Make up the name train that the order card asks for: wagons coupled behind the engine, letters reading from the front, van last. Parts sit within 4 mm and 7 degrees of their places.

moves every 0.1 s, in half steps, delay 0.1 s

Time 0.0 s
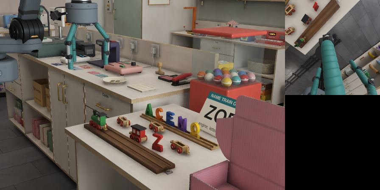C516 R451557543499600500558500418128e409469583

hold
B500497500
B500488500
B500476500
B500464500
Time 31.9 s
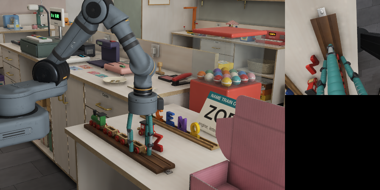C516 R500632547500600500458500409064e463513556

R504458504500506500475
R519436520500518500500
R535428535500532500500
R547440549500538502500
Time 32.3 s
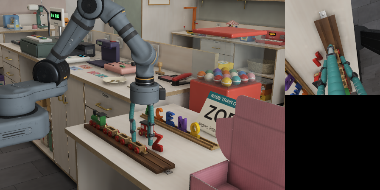C516 R503622549501600500450500414056e459510558

R553464553500534502500
R543490541500522500500
R525508525502510500500
R510508514502504500500
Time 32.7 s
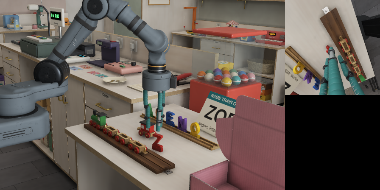C516 R513616559500600500433499426039e461510563

R504504504
hold
hold
R500518500
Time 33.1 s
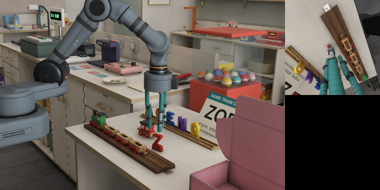C516 R513616560500600500432500427039e463512564

R502536498
R502546498
R500546500
R500538500
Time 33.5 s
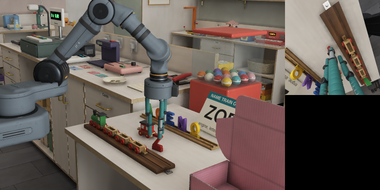C516 R514624559499600500432500427039e466514564

R500528500
R500514500
hold
hold
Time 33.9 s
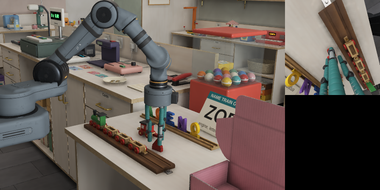C516 R514629559500600500432500427039e468517564

R500500500500500500475
hold
hold
hold
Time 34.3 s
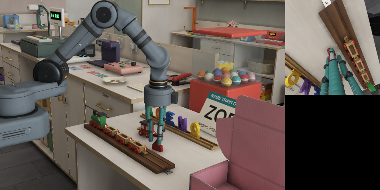C516 R514629559500600500432500427027e468517564

hold
hold
hold
hold
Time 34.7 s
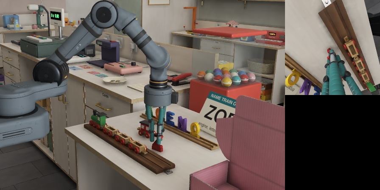C516 R514629559500600500432500427021e468517564

R500500500500500500490
hold
hold
hold
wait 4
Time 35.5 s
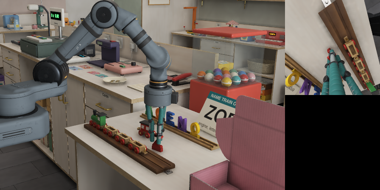C516 R514629559500600500432500427020e468517564

R496478502
R486456508
R457450527500504500500
R429456548500510500500
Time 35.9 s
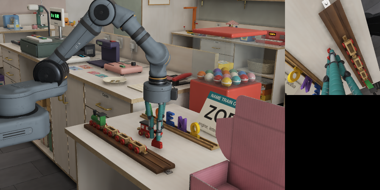C516 R512625560500600500432500427020e465514564

R412466558500514500500
R406474560500514500500
R404480561502514502500
R406482562502514502500
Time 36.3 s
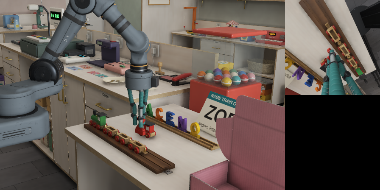C516 R495617572502600501426502433020e447505572

R408486562500514502500
R410492558500512502500
R427504546
R451514531500504502500
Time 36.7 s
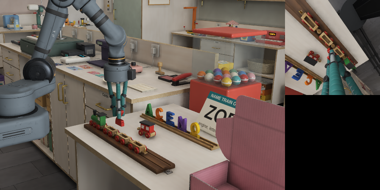C516 R475613586503600502419503441020e428501579

R476522515
R492524504
R500514500
hold
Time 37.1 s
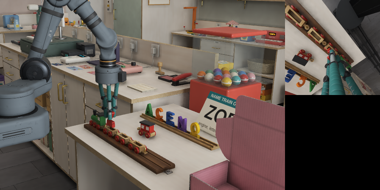C516 R468618590502600501418502442020e426501581

R500500500
hold
hold
R500502498
R500504498502498498500
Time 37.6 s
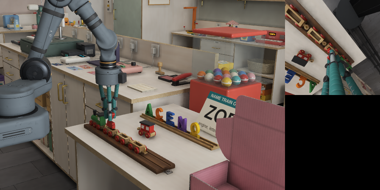C516 R468618590502600502418502442020e427501581

R500506498
R502504500
R500504500
R500506500
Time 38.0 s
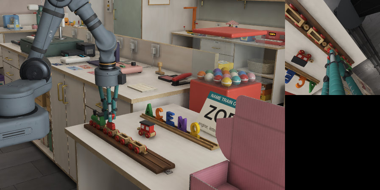C516 R468619590503600502419504442020e427501581

R500508500
R500508500
R500508500
R500508500
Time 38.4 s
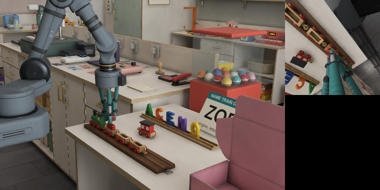C516 R468621590503600502419503442020e428502581

R500508500
R500506500
hold
hold
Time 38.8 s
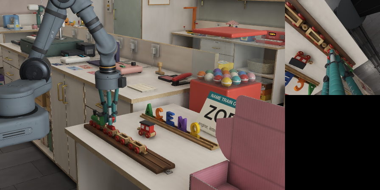C516 R468622590502600502419503442020e430502581

R500500500500500500517
hold
hold
hold
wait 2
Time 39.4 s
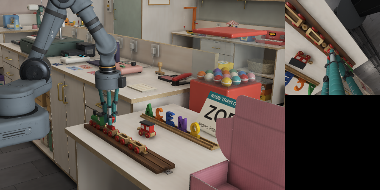C516 R468622590503600502419503442024e429502581

hold
hold
R500488500
R500464500
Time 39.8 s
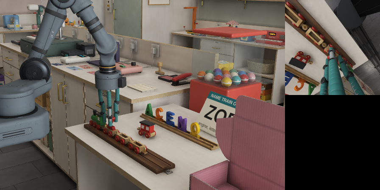C516 R468622590503600502419503442037e429502581

R502432500
R506404500
R530400499
R566418500498500502500
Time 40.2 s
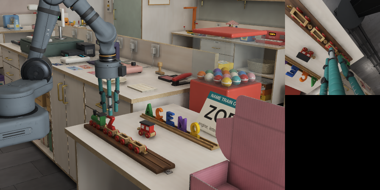C516 R469608590503600502419504442037e420499579

R600448499498500502500
R618478497498500500500
R624494497
R624498497498500498500
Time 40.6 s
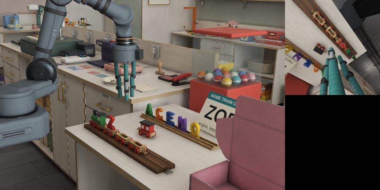C516 R485596589503600501419503442037e431500578

R626500497
R626502497498500498500
R628502497
R626502497500498496500
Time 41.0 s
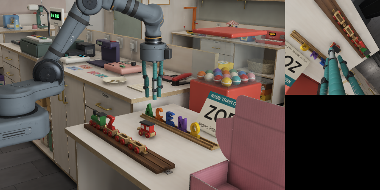C516 R511595588503600499419501442037e456509578

R622510497
R612522497500500496500
R600540497500500496500
R578566500500500496500
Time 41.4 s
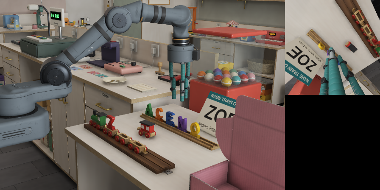C516 R540597587503600497419501442037e480525575

R552578501500500496500
R528566501
R514544502
R506522500
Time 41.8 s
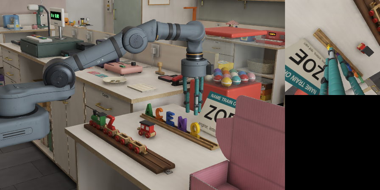C516 R551611586504600496419501442037e491540575

hold
hold
R500522500
R500548498502500500500
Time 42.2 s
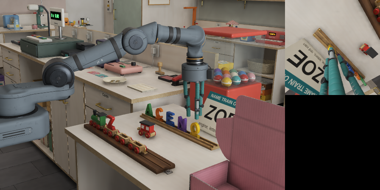C516 R552614586505600497419502442037e491541575

R500564498e500526508
R502564498
R500552502
R500534500
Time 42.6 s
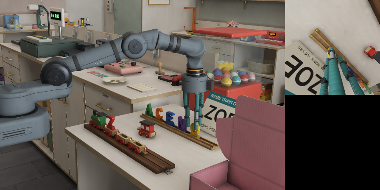C516 R552627586505600498419502442037e491546576

R502516498
hold
hold
R500500502500500500477
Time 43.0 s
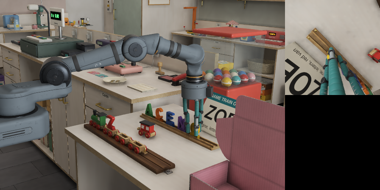C516 R552631586505600497419503442037e491548577

hold
hold
hold
hold
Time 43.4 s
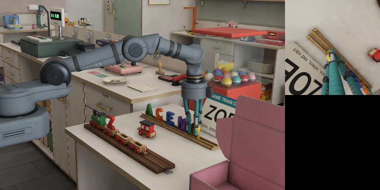C516 R552631586505600497419502442022e491548577

hold
hold
hold
R500500500500500500490
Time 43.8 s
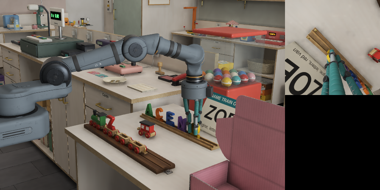C516 R552631586505600497419502442022e491548577

hold
hold
hold
hold
R494476498
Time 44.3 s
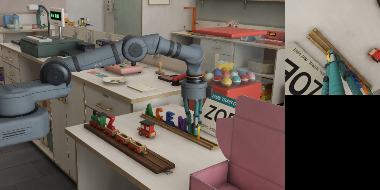C516 R552631586505600497419502442021e491548577

R482456496
R446452489
R409460480
R387470475
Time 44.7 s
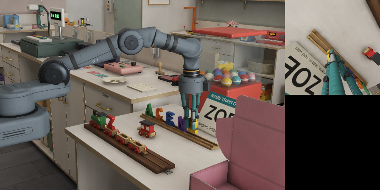C516 R549625585505600498419503442021e485539577

R379480473
R379488471
R381490473498502504500
R381490473
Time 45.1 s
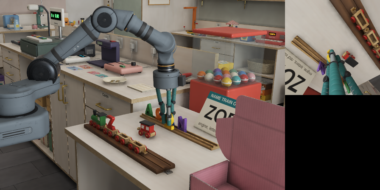C516 R522619580506600498419504441021e463521578

R381488473
R383490475
R387496475
R407508480
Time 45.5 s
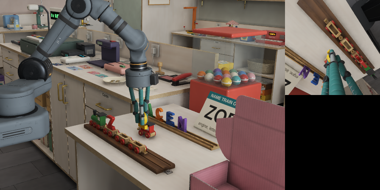C516 R500617575506600499419504442021e443509576

R436518486
R468526491
R490526496
R498516500
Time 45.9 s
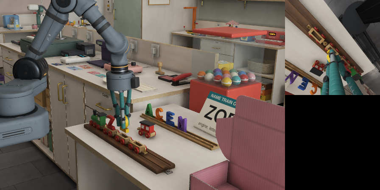C516 R482619572505600498419503442021e434506575

hold
hold
R500500500
hold
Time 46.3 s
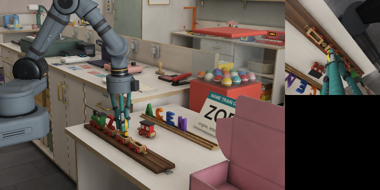C516 R481622571505600498419503442021e435507575

R500502498e498508500
R500504496498500502500
R498506498
R500506500
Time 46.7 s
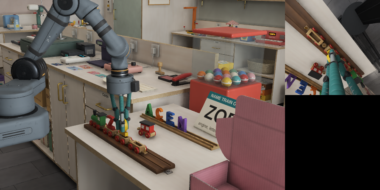C516 R481622571504600497419502442021e435508575

R500506500
R500504500
R500506500
R500508500
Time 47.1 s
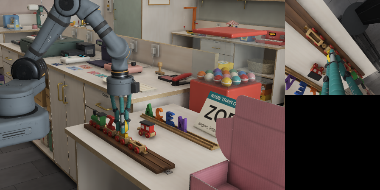C516 R481624571504600497419501442021e436509575

R500510500
R500508500
R500506500
R500506500
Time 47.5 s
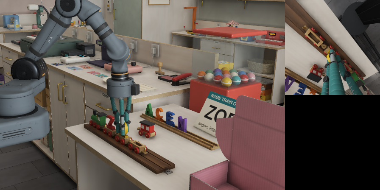C516 R481625571504600497419501442021e437509575

hold
hold
R500500500500500500516
hold
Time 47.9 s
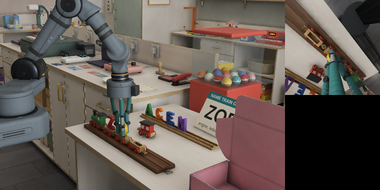C516 R481626571504600497419501442021e437510575

hold
hold
hold
hold
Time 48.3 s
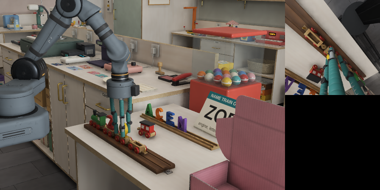C516 R481626571504600497419501442037e437510575

R500496500
R500478500
R500454502
R502422504
R508404508
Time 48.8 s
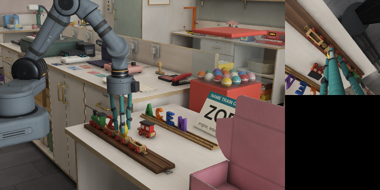C516 R481623571504600497419501442037e434507576

R529412529502498502500
R553432553
R574460570502500504500
R582484578
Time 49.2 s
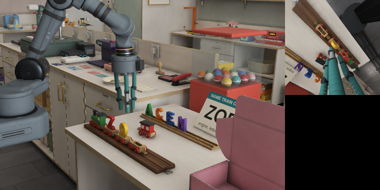C516 R488602577504600498419502441037e431503578

R584498582502500502500
R584502584502500502500
R584502584
R586504582504500500500
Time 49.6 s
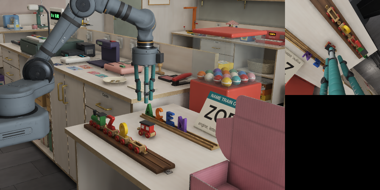C516 R503600592502600498419500442037e448511584

R584510582
R582520578504500500500
R566542564
R547562543
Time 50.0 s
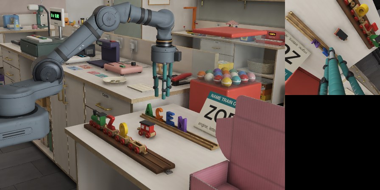C516 R524602611500600498419499442037e468525592

R525558523504500498500
R508544510
R502524502
R502508500
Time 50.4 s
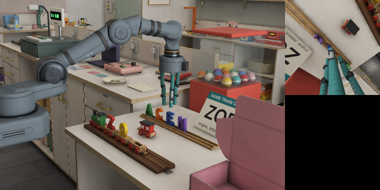C516 R530613617500600500419499442037e475535595

hold
hold
R500520500
R500542500
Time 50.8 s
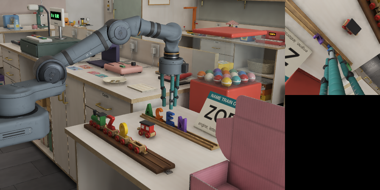C516 R530614617500600500419500442037e475535595

R502554500e498524506
R502554498e498528506
R500542500
R500530500
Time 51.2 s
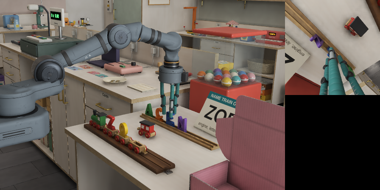C516 R530625617500600500419500442037e475540596

R500516500
hold
hold
R500500500500500500477
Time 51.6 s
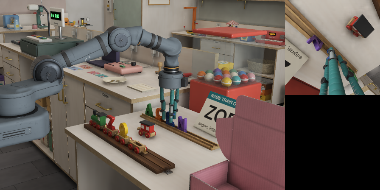C516 R530629617500600500419500442037e476542596

hold
hold
hold
hold
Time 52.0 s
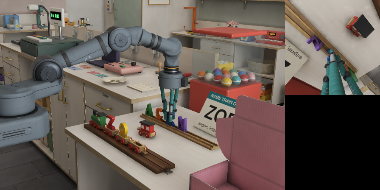C516 R530629617500600500419500442022e476542596

hold
hold
R500500500500500500490
hold
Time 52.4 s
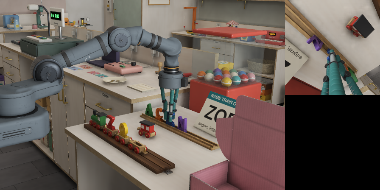C516 R530629617500600500419500442021e476542596

hold
hold
hold
R500478500
R498454496
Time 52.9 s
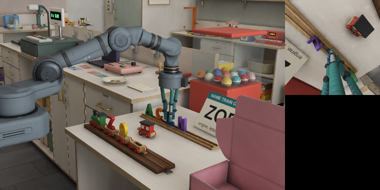C516 R530629617500600500419500442020e476542596

R487434476
R473432451500500500500
R460450425
R450474407
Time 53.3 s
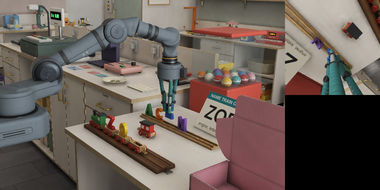C516 R527617612501600501419502442020e471532593

R447492399
R445498397498498502500
R445500397
R445500397
